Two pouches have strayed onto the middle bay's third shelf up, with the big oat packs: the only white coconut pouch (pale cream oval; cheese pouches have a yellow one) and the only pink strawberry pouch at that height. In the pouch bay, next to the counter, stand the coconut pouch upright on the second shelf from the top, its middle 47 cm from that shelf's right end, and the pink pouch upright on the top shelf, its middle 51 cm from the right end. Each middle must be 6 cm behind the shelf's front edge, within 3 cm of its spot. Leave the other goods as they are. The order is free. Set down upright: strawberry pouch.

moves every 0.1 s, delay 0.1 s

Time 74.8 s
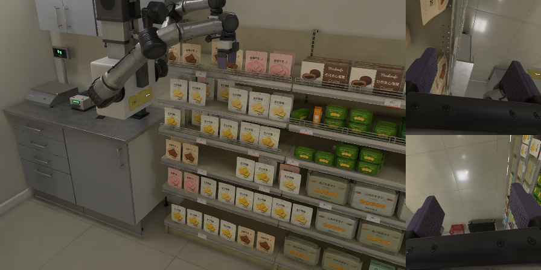C526 R523613662500600500543500590094e446583641 L514606789500600500457500410094e450581835

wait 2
R500501501
R500504502502501501500
R499507504503503502500
R499509505503504503500
R499511506504504504500
R499513507506505505500
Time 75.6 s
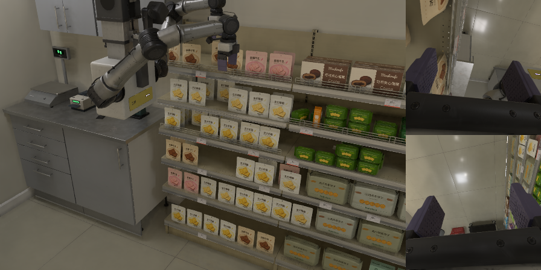C526 R524615664500600504546496589094e446584640 L514606789500600500457500410094e450581835

R498515509506507506500
R497517510507508507500
R496518511508509508500
R495519512508510509500
R494520514508512511500
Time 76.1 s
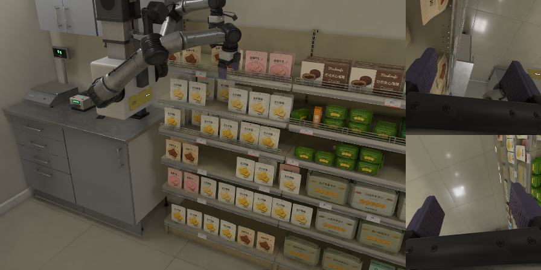C526 R525623669499598521557484580094e448589635 L514606789500600500457500410094e450581835

R493521514509513513500e514518490
R492521514509514515500e515520488
R491520515509516517500e515520488
R490519516508517519500e513521488
R490519514508518521500e514524487
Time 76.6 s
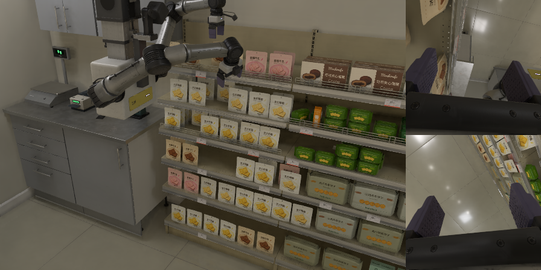C526 R526634677496588547578473557094e452598627 L514606789500600500457500410094e450580835

R489518514507520523500e514526486
R491517513506521525500e514528485
R492516512505521528500e514530486
R494515510504521530500e513532485
R496515508502522532500e513535486
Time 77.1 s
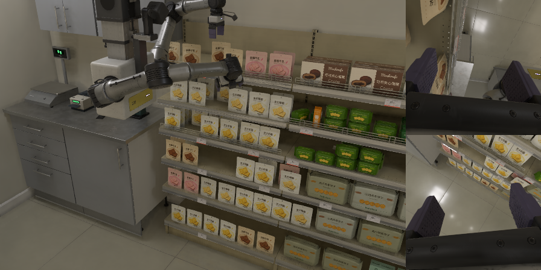C526 R526644686496565576598487516094e454612617 L514606789500600500457500410094e450581835

R499516507500522535500e511539485
R502517504499521538500e510543485
R505520501499520540500e508545484
R509524496498519541500e505545482
R511529492497517541500e502549482 Le500500500
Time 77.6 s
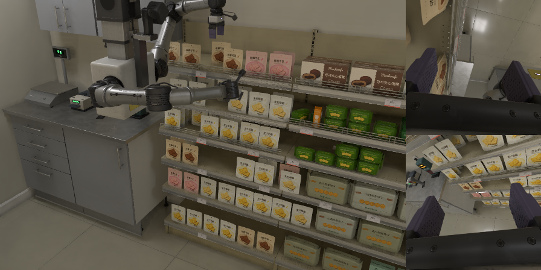C526 R528653689504532595589542482094e454633608 L514606789500600500457500410094e450581835

R512533488496514539500e499552481
R510538483497511537500e496550480
R508544478498509534500e492550478
R505550474498506530500e489550479
R501554470499503526500e485550479
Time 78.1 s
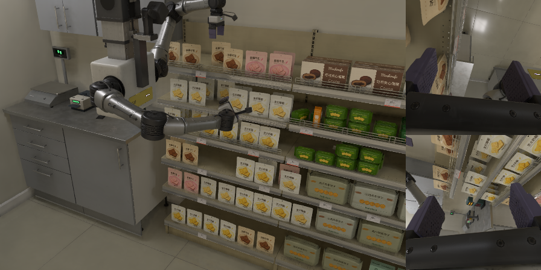C526 R528672679518504598541590489094e447659600 L514606789500600500457500410094e450581835

R496558466500502523500e481550477
R490560462500501520500e477548475
R485561460500500518500e473545475
R480561458501500518500e470542475
R476561456501500518500e466539474
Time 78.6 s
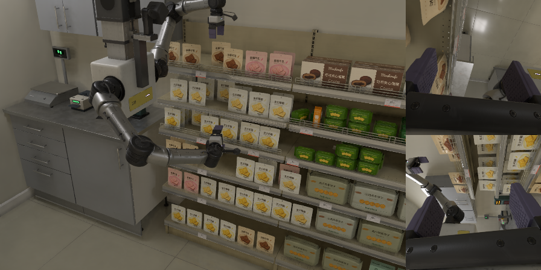C526 R515703666523488597507599510094e430685595 L514606789500600500457500410094e450581835

R471559454500500518500e464536474
R467557453499500518500e462532474
R462555453499500517500e460528474
R459552453500500517500e458525475
R456548456499501517500e457522476
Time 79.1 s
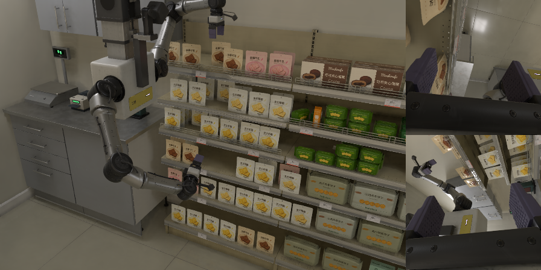C526 R488734655528477593480594529094e406703595 L514606789500600500457500410094e450580835

R456544463497502515500e457518478
R458540473495504513500e458517483
R464538487493506511500e458517489
R472537504490510508500e459520496
R484536517486515506500e460521503
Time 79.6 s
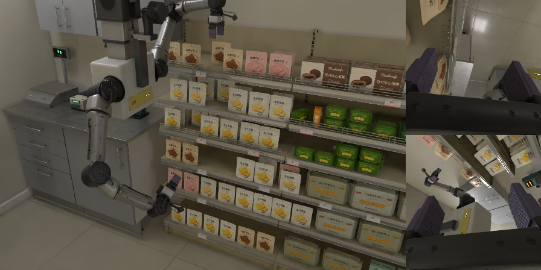C526 R460758653540477589460583539094e381714599 L514606789500600500457500410094e450580835

R497533523484518504500e461521508
R508529521483521502500e463520511
R515526516483523501500e464518512
R520523506484525501500e465515512
R523520497484527502500e465513512
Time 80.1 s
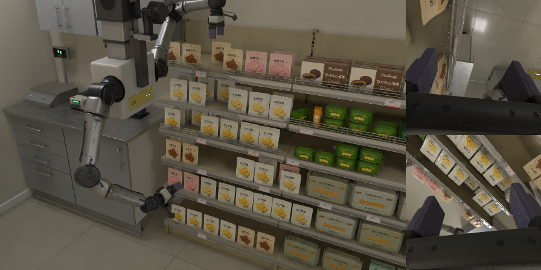C526 R464775661570505571455581539094e367724614 L514606789500600500457500410094e450581835

R523519487484528502500e464511512
R521519476484529502500e463509512
R518520466484530503500e463507512
R514520458483530503500
R508522452482529503500
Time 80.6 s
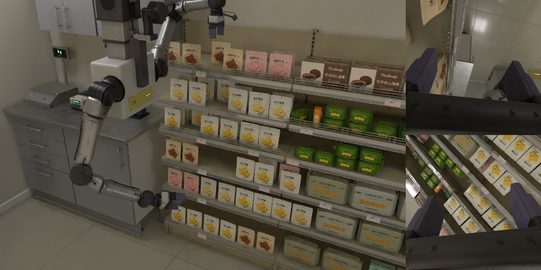C526 R468785648591532525460581543094e355730630 L514606789500600500457500410094e450581835

R500524448480528503500e469502511
R491527447478526504500e474501509
R484527447476522504500e477500509
R476530452474518505500e481500509
R471531457472514505500e486500508
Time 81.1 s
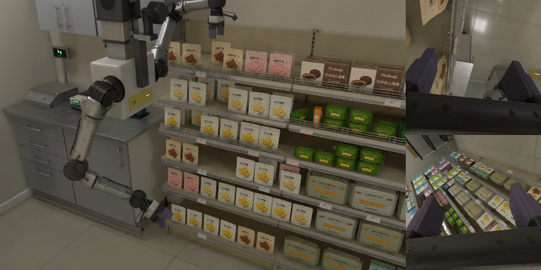C526 R451799626578555470458582540094e345731643 L514606789500600500457500410094e450581835

R468531463471510505500e491501507
R465529468470505506500e494501506
R464526473469501506500e497502506
R465522477469499506500e500502505
R467518480469496505500e502502504
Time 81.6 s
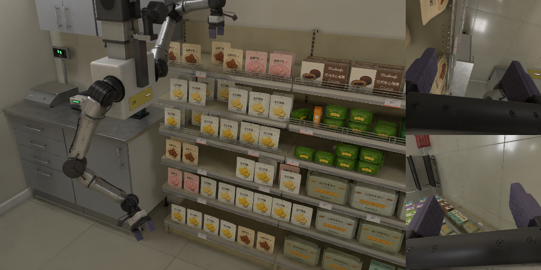C526 R425814620548560436433572516094e343731649 L514606789500600500457500410094e450580835

R470513482470494504500e502502504
R473508484472494503500e502502504
R475504487474493502500e502502503
R478501488476493501500e502501502
R480498489478493500500e502501502
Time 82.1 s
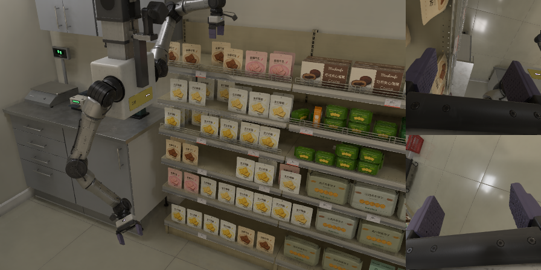C526 R406820621537545419411544484094e344732650 L514606789500600500457500410094e450581835

R483496491479493499500e502501502
R486495493481493498500e502502502
R488495495484493498500e502502502
R489495496486494498500e501501502
R490495497488495498500e501501502
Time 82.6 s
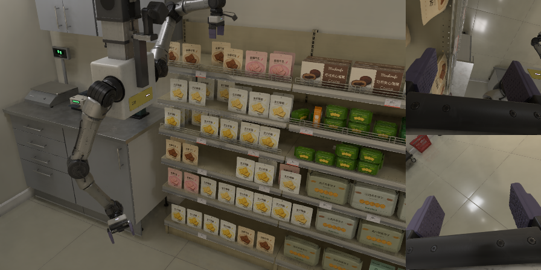C526 R397818623541525413409517462094e345732650 L514606789500600500457500410094e450581835

R492495498489495498500e501501502
R493495498491496498500e501500501
R495496498493497498500
R496497499494497498500
R497498500496498499500
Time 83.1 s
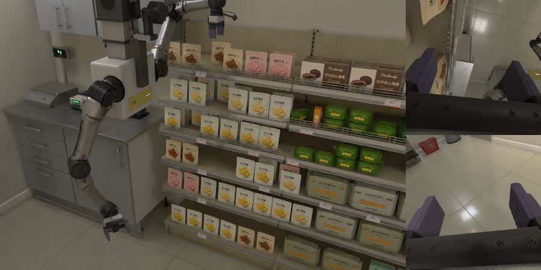C526 R392816624547513413412503453094e346733650 L514606789500600500457500410094e450580835

R498498500
hold
hold
hold
E499500
E490501
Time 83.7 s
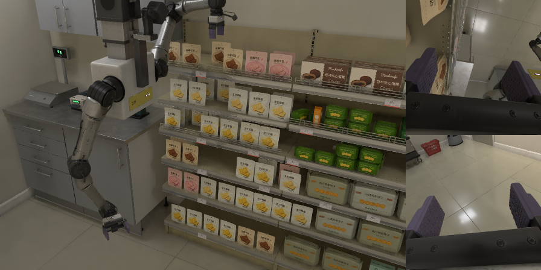C526 R392815624549511413413500451094e346733651 L514606789500600500457500410094e450580835

E471502
E444503
E416505
E389506
E366508
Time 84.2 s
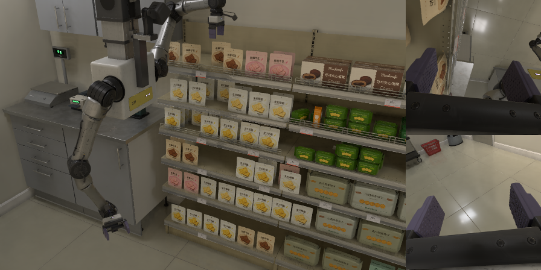C526 R392815624549511413413500451094e346733651 L514606789500600500457500410094e450580835

E347509
E335510
E327510
E326510
R500500500500499499500 E331510
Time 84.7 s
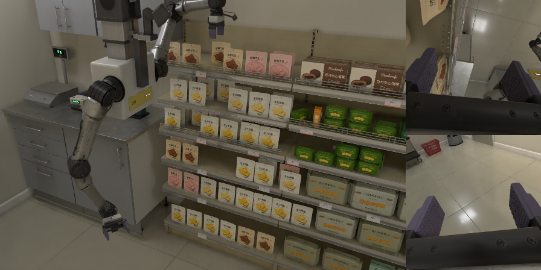C526 R392815624549511413413500451094e346733651 L514606789500600500457500410094e450580835

E342509
R500500500500500500500 E358508
E379507
E405505
E434504
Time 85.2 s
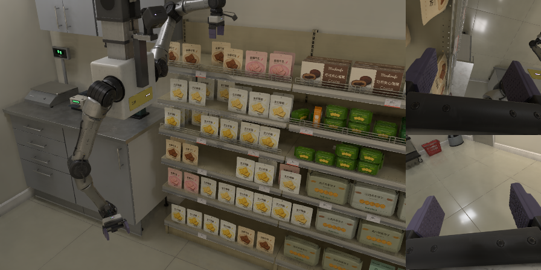C526 R392815624549510414413500451094e346733651 L514606789500600500457500410094e450580835

hold
hold
hold
hold
hold
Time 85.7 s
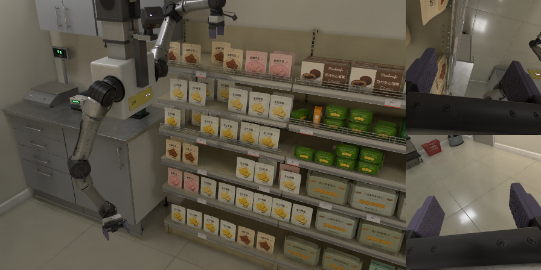C526 R391815624549510414413500451094e346733651 L514606789500600500457500410094e450580835

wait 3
B501500496
B503500490
B505500484
B506500478
B508500472
B510500467
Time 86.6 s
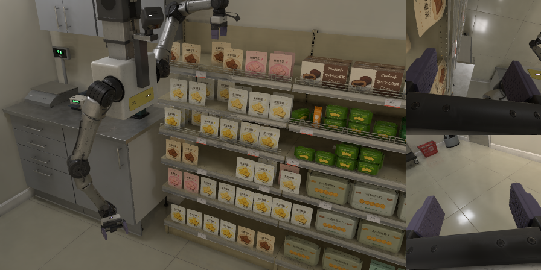C526 R389815624545510411411500454094e345733652 L518606783500600500453500412094e456580832

B513500462
B515501456
B517502450
B519502445
B521503441
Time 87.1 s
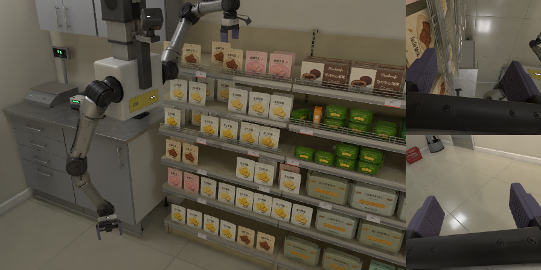C526 R381815623531510406405500468094e341733658 L532606761500600500440500420094e478580819

B523505437
B525507432
B527508429
B529510426
B530513422
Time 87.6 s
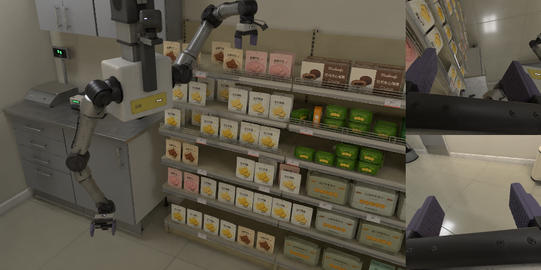C526 R370815626508511401400500492094e340733669 L550606723500600500423500436094e512580792

B531516420
B532518418
B532520416
B531523414
B529526414
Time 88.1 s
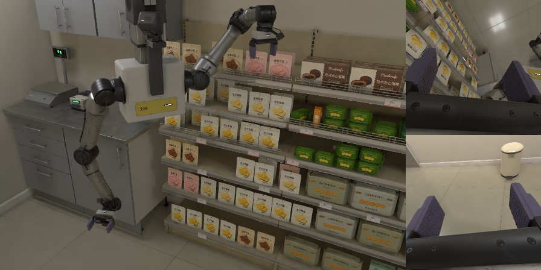C526 R363815634478510403402500522094e347733684 L564606673500600500407500462094e548580751

B528528413
B527529414
B525531414
B522532415
B519532415
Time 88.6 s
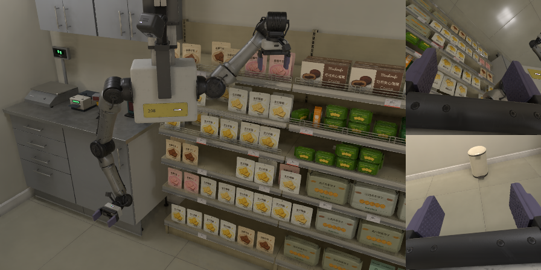C526 R364815650448510415415500552094e365733703 L567606624500600500400500494094e576580702

B517532417
B514532419
B511531422
B509529425
B507528428
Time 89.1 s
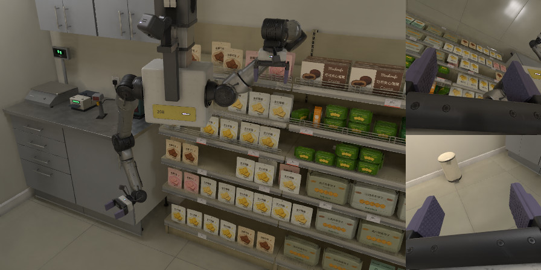C526 R372815671425511435434500575094e389733720 L557606583500600500403500524094e590580655

B504526432
B503524436
B502521440
B500519444
B499517449
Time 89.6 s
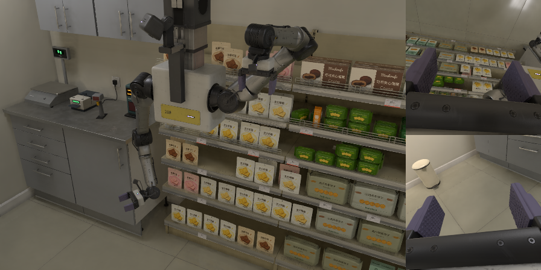C526 R384815689411510455455500589094e412733733 L541606558500600500412500548094e591580620

B499515454
R499500501 B499513460
B499510466
B499508471
B499506477
